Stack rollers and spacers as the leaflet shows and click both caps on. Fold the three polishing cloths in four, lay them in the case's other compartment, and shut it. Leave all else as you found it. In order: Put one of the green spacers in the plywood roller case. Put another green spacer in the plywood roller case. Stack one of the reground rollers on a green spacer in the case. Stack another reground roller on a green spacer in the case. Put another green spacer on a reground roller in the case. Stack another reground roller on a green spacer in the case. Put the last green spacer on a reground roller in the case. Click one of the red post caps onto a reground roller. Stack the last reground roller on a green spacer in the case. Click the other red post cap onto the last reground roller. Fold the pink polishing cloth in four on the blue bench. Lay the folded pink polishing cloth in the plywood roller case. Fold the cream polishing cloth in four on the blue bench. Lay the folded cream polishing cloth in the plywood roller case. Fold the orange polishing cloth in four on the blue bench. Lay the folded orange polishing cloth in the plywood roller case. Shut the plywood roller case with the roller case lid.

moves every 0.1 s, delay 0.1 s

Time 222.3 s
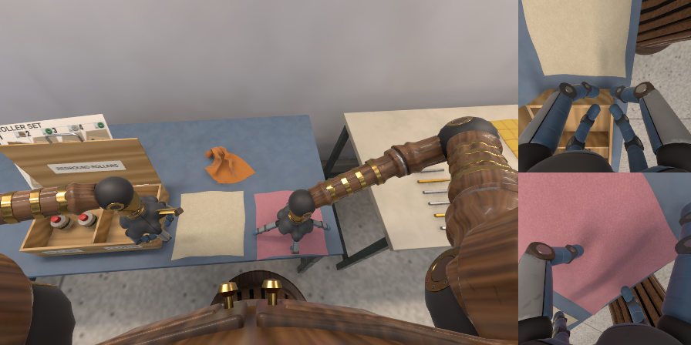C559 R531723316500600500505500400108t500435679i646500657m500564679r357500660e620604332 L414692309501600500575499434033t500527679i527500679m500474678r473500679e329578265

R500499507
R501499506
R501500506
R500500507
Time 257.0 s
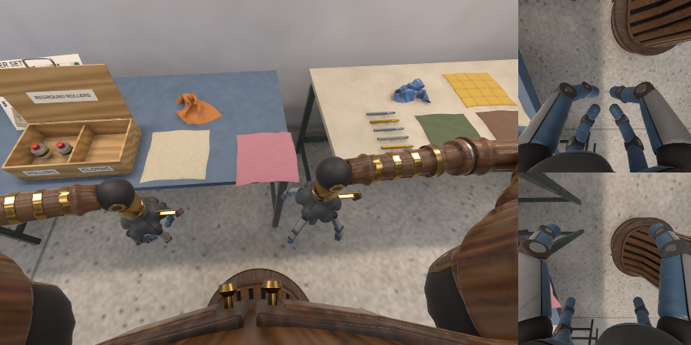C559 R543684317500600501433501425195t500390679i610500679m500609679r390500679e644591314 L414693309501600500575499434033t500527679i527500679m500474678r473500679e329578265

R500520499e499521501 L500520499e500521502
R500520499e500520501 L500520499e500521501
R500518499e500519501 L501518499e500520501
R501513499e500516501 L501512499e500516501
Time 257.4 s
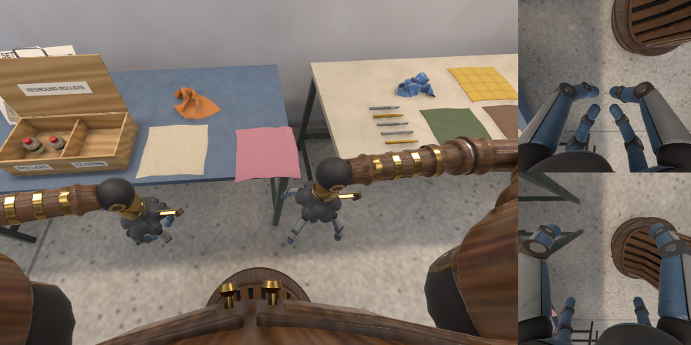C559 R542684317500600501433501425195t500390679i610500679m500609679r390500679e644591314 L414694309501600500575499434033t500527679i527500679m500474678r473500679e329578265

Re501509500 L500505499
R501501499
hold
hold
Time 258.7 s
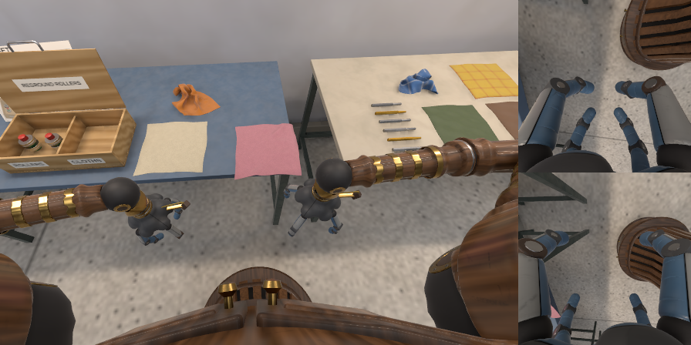C559 R542684321500600509433506426167t500406679i592500679m500592679r408500679e644593314 L421692313505600506584499446061t500541679i540500679m500460679r460500679e330587264

R499504507506500501500t500507500i488500500m500489500r512500500 L517501508504490497500
R499504507506500501500t500508500i488500500m500489500r512500500 L517500508505490497500
R499503507506500500500t500509500i488500500m500488500r512500500 L517500507505490497500e508527493
R499503507506500500500t500509500i488500500m500488500r512500500 L517501507504490497500
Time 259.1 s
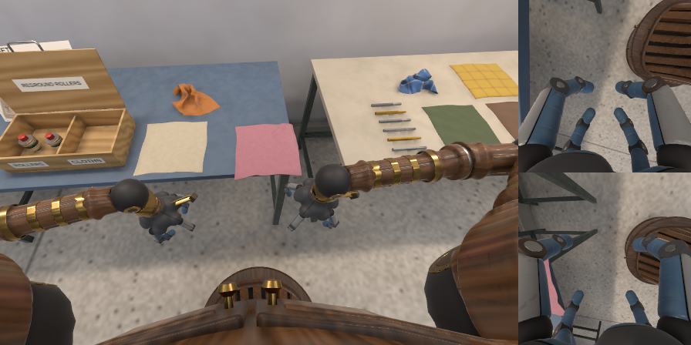C559 R541685325499598517433512427145t500414679i577500679m500579679r422500679e644595313 L428693317508599513591498460062t500541679i540500679m500460679r459500679e333597262

R499504508506500501500t500509500i488500500m500488500r512500500 L517501507504490497500
R499504508506500501500t500509500i488500500m500488500r512500500 L517501508505490497500
R499503507506500500500t500509500i488500500m500488500r512500500 L517500508505490497500
R499503507506500500500t500511500i488500500m500488500r512500500 L517500507504490497500
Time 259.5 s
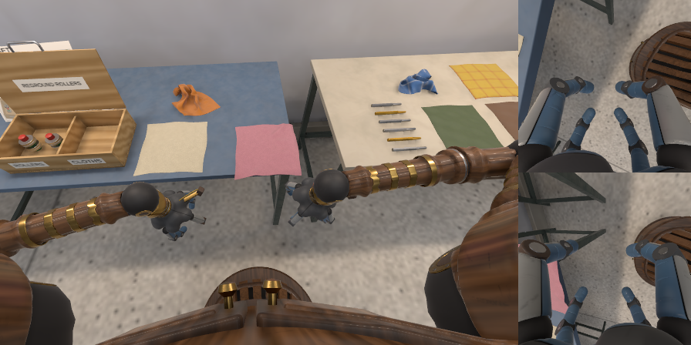C559 R541687329499597526433518428119t500426679i563500679m500565679r437500679e643597313 L436693321510597520597495474062t500541679i540500679m500460679r459500679e337609260

R498504507505500501500t500512500i488500500m500488500r512500500 L518501507504490497500
R498504507505500501500t500512500i488500500m500487500r512500500 L518501507505489497500e516530496
R499503507506500500500t500512500i488500500m500487500r512500500 L518501507505489497500e517530495
R499503507506500500500t500512500i495500500m500494500r505500500 L517501507505490497500e517527497
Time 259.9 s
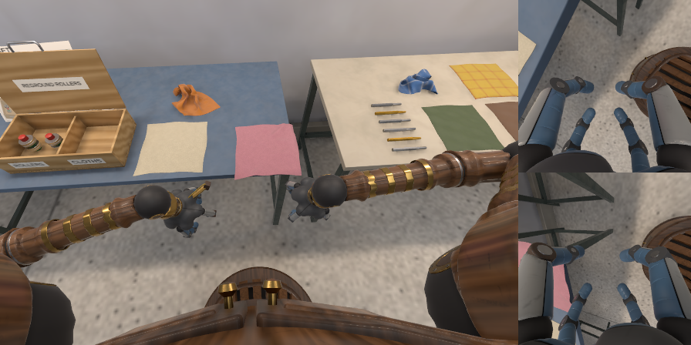C559 R540689333498594533433524430091t500440679i549500679m500550679r451500679e642599313 L444694325511595528599492490062t500541679i540500679m500460679r459500679e343621259

R499503507506500501500t500512500i495500500m500495500r505500500 L517501507504490497500e518526498
R499504507506500501500t500512500 L517501507504490497500e519526499
R499504508506500500500t500504498i490500497m500490497r510500497 L517500508505490497500e520525499
R499503507506500500500t500501500i499500500m500499500r501500500 L516501507505490497500e519520502
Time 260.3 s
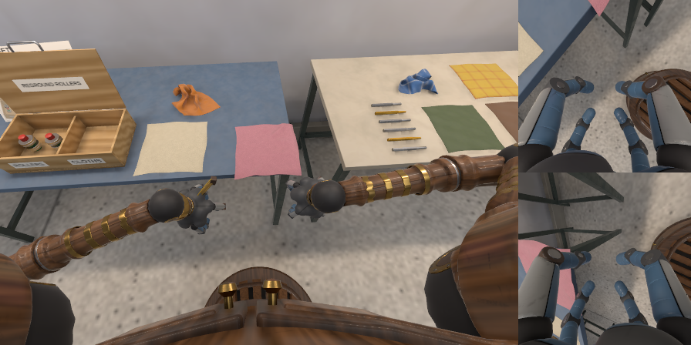C559 R539690337498591541433529432068t500455679i542500679m500542679r458500679e642602312 L451694328510593535599487505062t500541679i540500679m500460679r459500679e351633258

R499502505505500501500t500503499i497500499m500497499r503500499 L513501505504492498500e507503518
R499502504503500501500t500510498i491500497m500491497r509500497 L510501503503494499500e495483537
R499502504503500500500t500502501i503500501m500502501r497500501 L508501503502495499500e490466555
R499501503503500500500t500499501m500504501 L508500503502496498500e491453569
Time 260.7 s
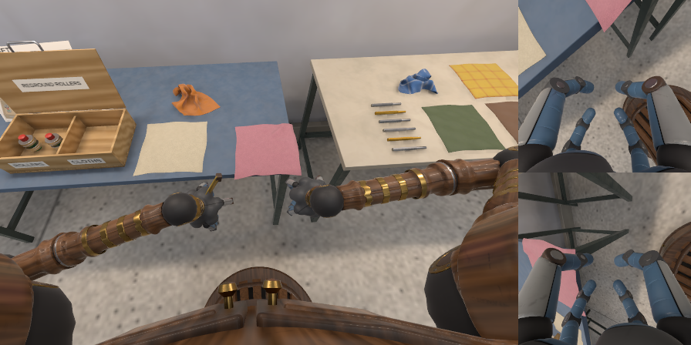C559 R539692340497588547433533434057t500460678i536500677m500537678r464500677e641604311 L457695332508591542597483517062t500541679i540500679m500460679r459500679e354634266

R499501503503500500500r493500502 L508500503502496498500e498446575
R499501503503500500500 L508499503501495498500e508444576
R500502503i501500500 L509499503501495498500e518445573
R500502503502500500500 L508500503502496499500e526449567
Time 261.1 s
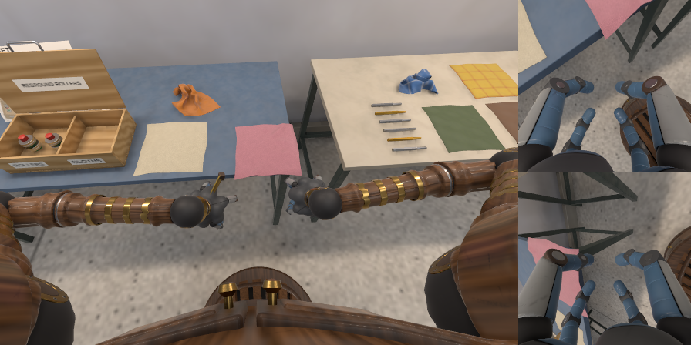C559 R538692342497586551433537436061t500459679i541500679m500540679r460500679e640605311 L461695333507589545595480524062t500541679i540500679m500460679r459500679e354612297

R499501504504500501500 L509499504502495499500e535451563
R498502506505500501500 L511500505502493498500e542459556
R499502507504500500500 L514500506503492497500e540475542
R499503508504500500500 L515500507503491497500e533493527
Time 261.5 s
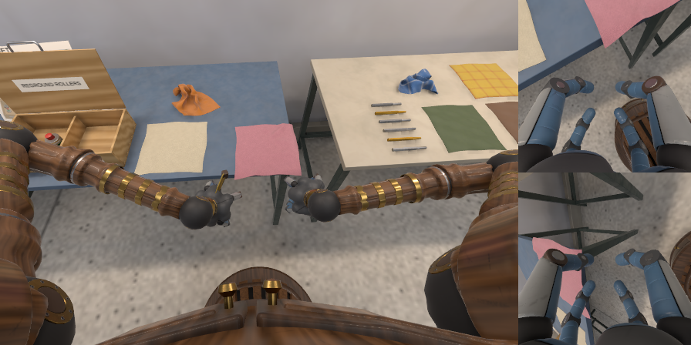C559 R538694345497583556432539438061t500459679i541500679m500540679r460500679e640607310 L465695335506587549592477531062t500541679i540500679m500460679r459500679e369592324

R498502510504500500500 L516500507503490497500e526505517
R498502511503500500500 L516500508504490497500e524514510
R498502512503500501500 L517501507504490497500e521518507
R498503513503500501500 L516502509504490497500e519518505
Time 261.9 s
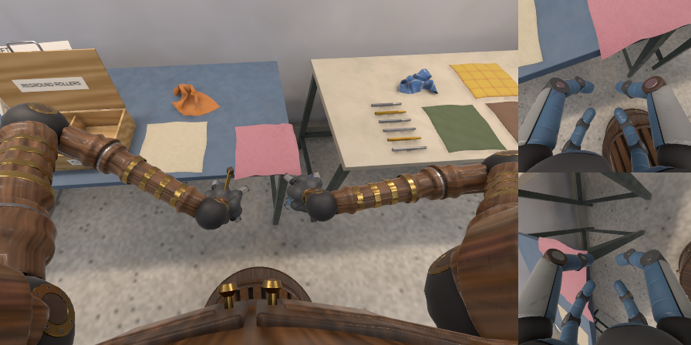C559 R537695349497580560433542440061t500459679i541500679m500540679r460500679e639608311 L472695339502584554585470543062t500541679i540500679m500460679r459500679e381593333

R498503513503500500500 L515501512504490497500e518516504
R497503513503500500500 L513502516505491497500e519508507
R497502514503500500500 L511503519505493497500e520498511
R498502514503500500500 L508503524506495497500e519489513
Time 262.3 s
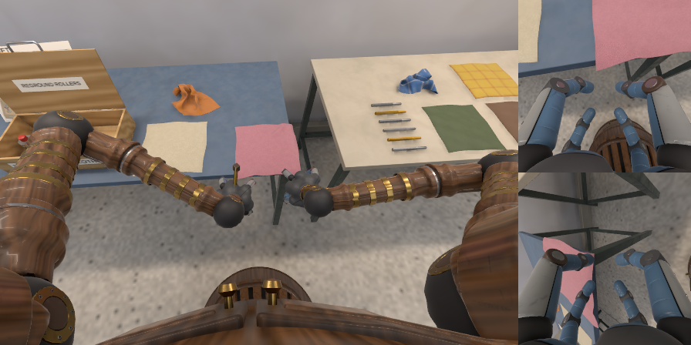C559 R537697356497578563432545441061t500459679i541500679m500540679r460500679e637609312 L478696345498581559576464553062t500541679i540500679m500460679r459500679e390600335

R498502514 L506502527506496497500e518485513
R497501512502500500500 L505502525505496497500e515485512
R498501509502500500500 L503502521504497497500e514488509
R499501506502500500500 L502501515503498498500e509491506
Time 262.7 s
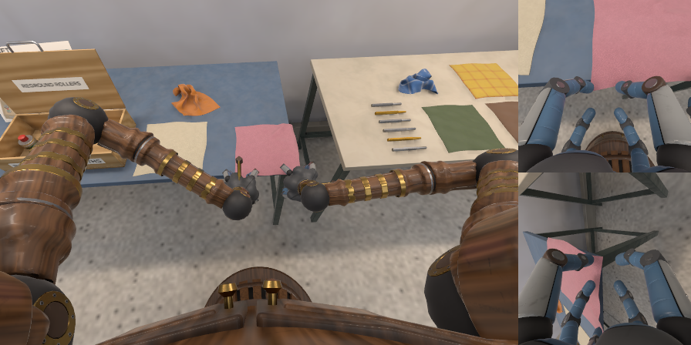C559 R536698362497576565432546443061t500459679i541500679m500540679r460500679e636610313 L482697357496576565570456556062t500541679i540500679m500460679r459500679e398594341

R499500505 L501500510e506493504
L501500505501499499500e502497502
Le500499501
hold
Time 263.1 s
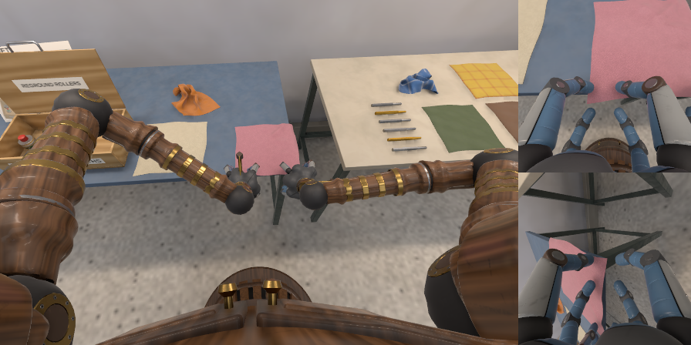C559 R535698365497575567432547444061t500459679i541500679m500540679r460500679e635610314 L483698362496574567568453556062t500541679i540500679m500460679r459500679e401592343

hold
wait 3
R498499499 L498500499
L497500498
R498499499
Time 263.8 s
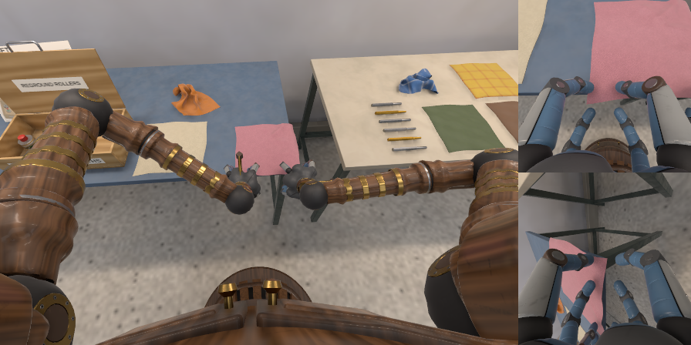C559 R535698365497575567432547444061t500459679i541500679m500540679r460500679e635610314 L483698362496574567568453556062t500541679i540500679m500460679r459500679e401592343

hold
hold
hold
R500499505 L500499506
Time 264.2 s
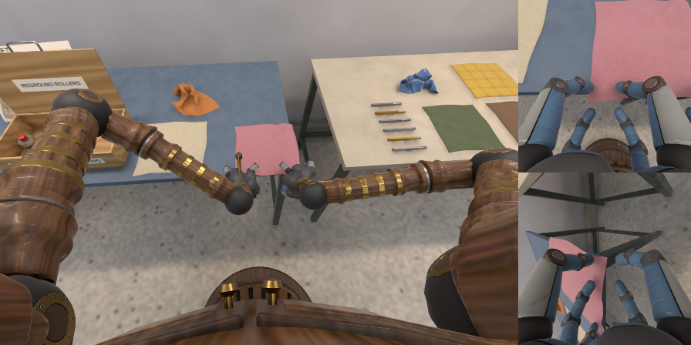C559 R535698365497575567432547444061t500459679i541500679m500540679r460500679e635610314 L482698362496574567568453556062t500541679i540500679m500460679r459500679e401592342

R500498512501500501500 L499498512
R499498513 L499498513
R499499510 L499498510e500492502
R499499506 L499498507
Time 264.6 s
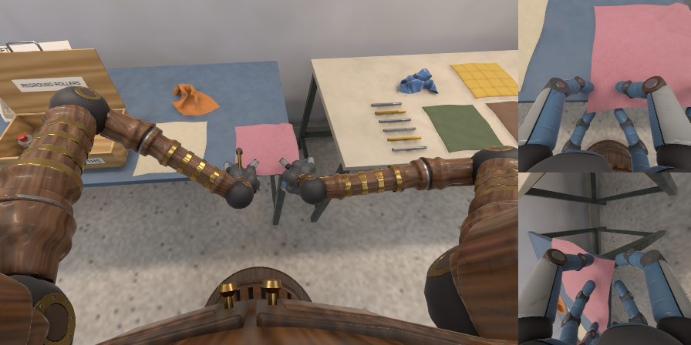C559 R535698370496574567432547444061t500459679i541500679m500540679r460500679e635609315 L482698367496574567568453556062t500541679i540500679m500460679r459500679e400590343

R499498503t500502500i497500500m500498500r502500500 L499498504t500497500i498500500m500503500r503500500
Rt500502499i496500499m500496499r504500499 L499498501t500497499i496500499m500504499r505500498
R499497499t500507497i489500496m500489496r511500496 L499497499t500492497i489500496m500511496r512500496
R499497498t500504500i496500500m500496500r503500500 L499497498t500497500i496500500m500503500r503500500
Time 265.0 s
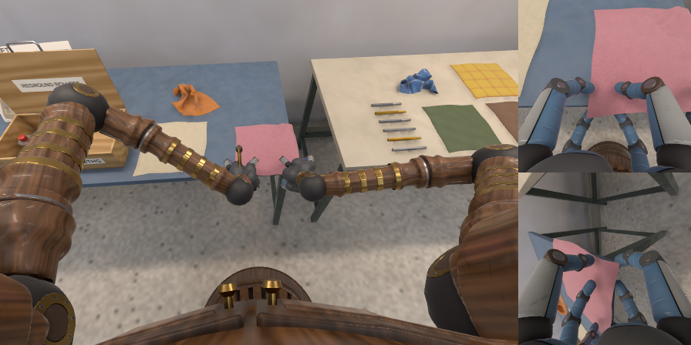C559 R535697371496574567432547444057t500461678i538500678m500538678r462500678e634608315 L482697368496574567568453556056t500538678i538500678m500462678r463500678e401588343

R499497497t500501500i497500499m500498499r502500499 L499497497t500498500i496500499m500504499r504500499
R499497497t500505498i491500497m500492497r508500497 L499497498t500498500i498500499m501503499r503500499
R500496498t500501501i499500501m500499501r501500501 L500497498t500496499i495500498m501506498r506500498
R500496498t500501502i500500503 L500497497t500496498i495500498m500506498r506500498
